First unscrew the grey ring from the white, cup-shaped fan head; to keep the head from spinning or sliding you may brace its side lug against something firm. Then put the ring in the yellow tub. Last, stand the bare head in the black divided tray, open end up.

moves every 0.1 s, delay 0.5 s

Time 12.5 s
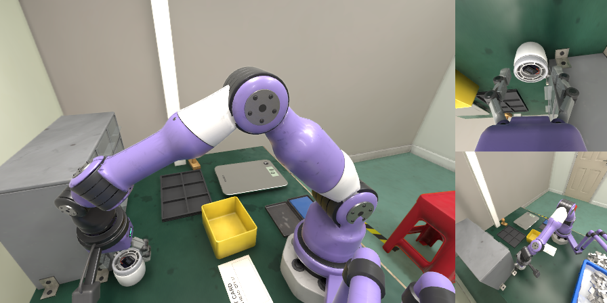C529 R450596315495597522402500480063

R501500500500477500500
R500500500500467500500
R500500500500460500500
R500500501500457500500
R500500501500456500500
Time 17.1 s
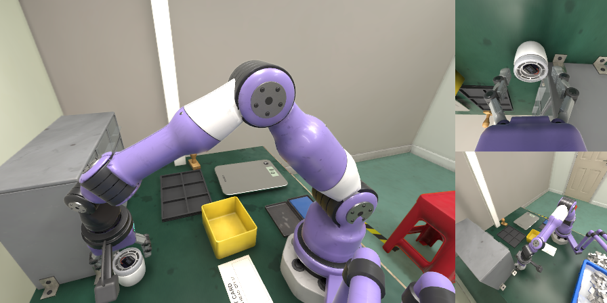C529 R450596315493597521406501465064

hold
hold
hold
hold
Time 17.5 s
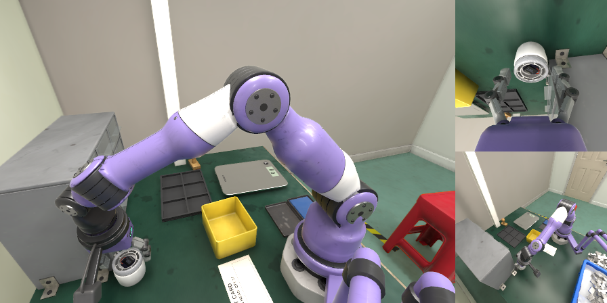C529 R450596314495597522402500479064

hold
hold
R500501501500489500500
R500501501500477500500
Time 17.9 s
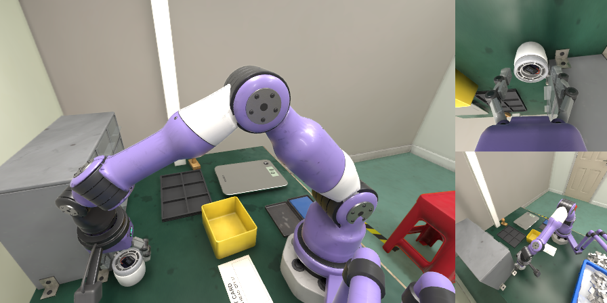C529 R450596314495597522402500478057

R500500500500467500500
R500500500500460500500
R500500501500457500500
R500500501500456500500
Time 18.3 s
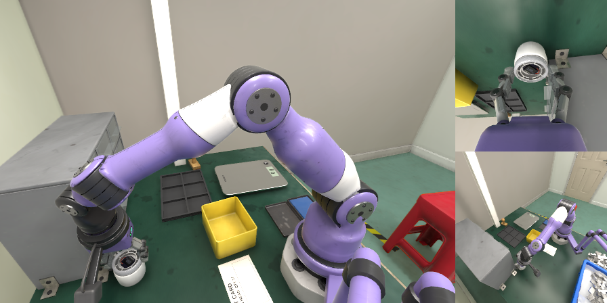C529 R450596314494597522403500476053

R500500501500456500500
R500500501500457500500
R500500501500457500500
R500501501500456500500
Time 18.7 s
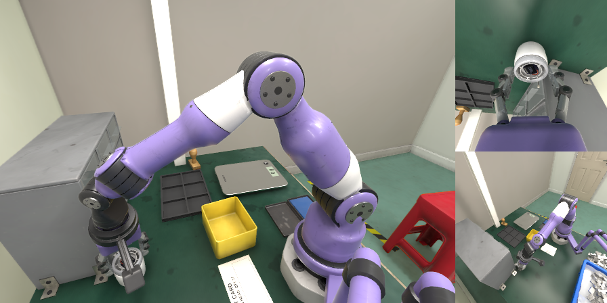C529 R451596315484597516428500430053

R499501501501456500500
R499501501501458500500
R499501501500466500500
R500501501500474500500
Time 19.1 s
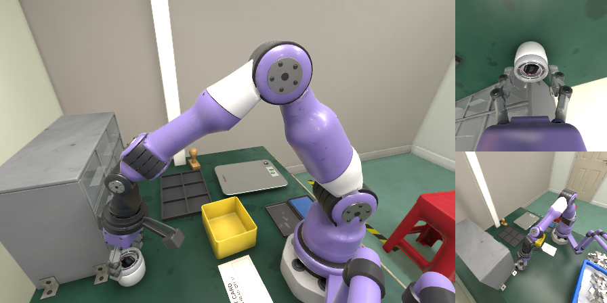C529 R451596315477597503487500401053

R500501500501486500500
hold
R500501500500499500500
R500501500500500500500
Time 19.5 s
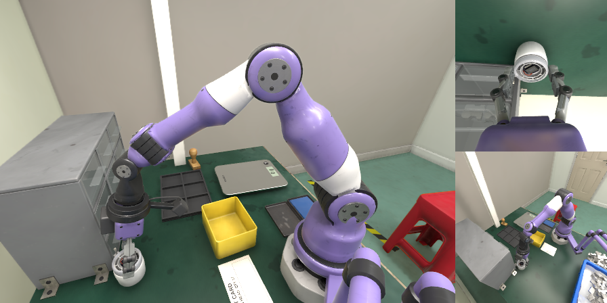C529 R451596315480597489549500413053

R499501500500501500511
hold
hold
hold
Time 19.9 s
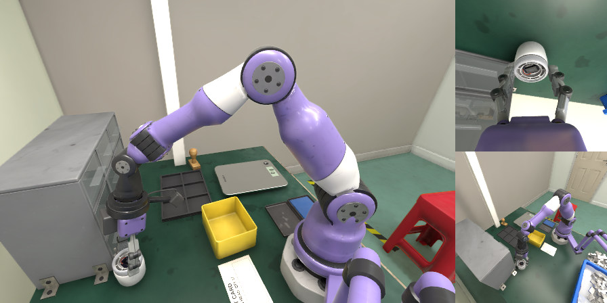C529 R451596316483597486564500423053

hold
hold
hold
hold
hold
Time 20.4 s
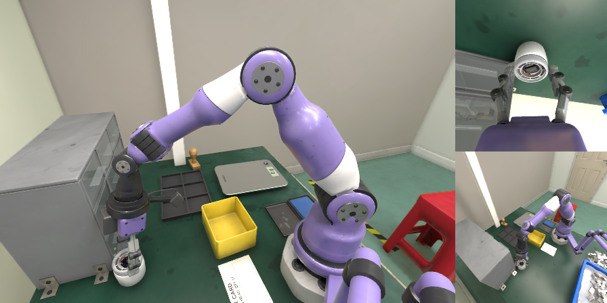C529 R451596316483597485564500423053

hold
R501500500500502500500
R501500499500512500500
R500500499500524500500
R499499500500538500500
R500500499500548500500
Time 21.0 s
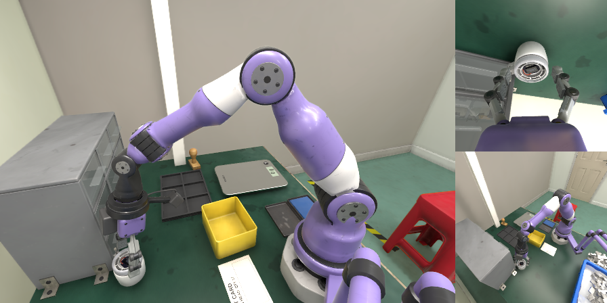C529 R450596316483597485563500423064

R500500499500551500500
R500500499500552500500
R500500499500553500500
R500500499500552500500
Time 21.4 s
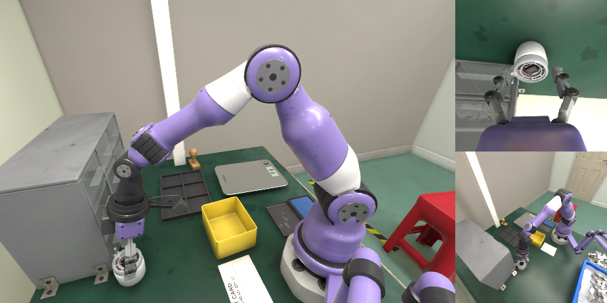C529 R451596315479597491541500409064

R499500499500552500500
R499500499499551500500
R500500500499541500500
R500500500500529500500
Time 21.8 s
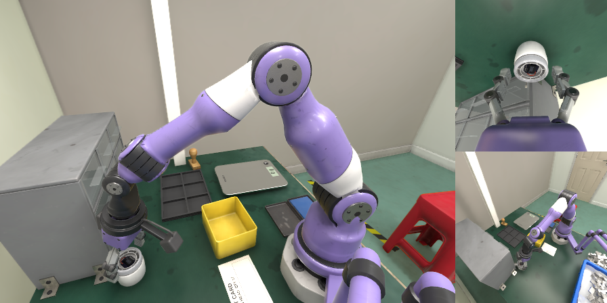C529 R451596315479597508464500407064

R500500500500516500500
hold
hold
R500500500500499500476
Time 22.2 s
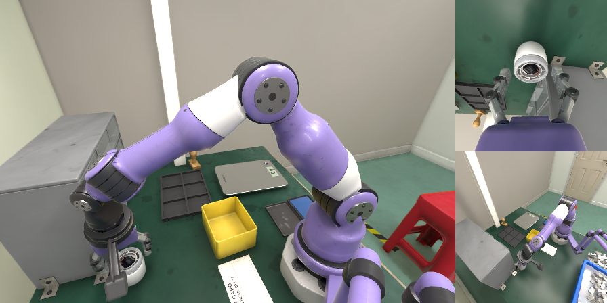C529 R450596315491598520409500458064

hold
hold
hold
hold
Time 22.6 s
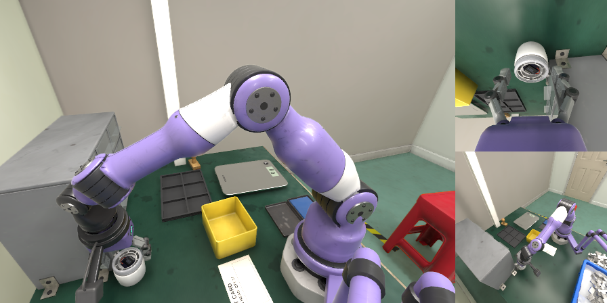C529 R450596315495598522403500477064

hold
hold
hold
hold
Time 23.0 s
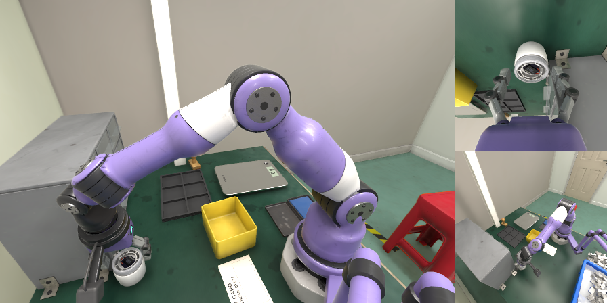C529 R450596315495598521403500477064

hold
R500500500500489500500
R500500500500477500500
R500500500500467500500
R500500500500460500500
R500500500500458501500
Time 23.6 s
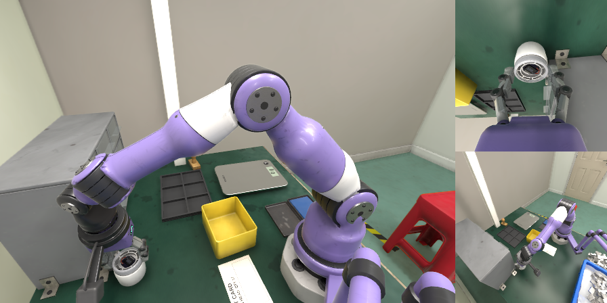C529 R450596315495598521403500476053

R500500500500457500500
R500500501500457500500
R500500501500457500500
R500500501500457500500
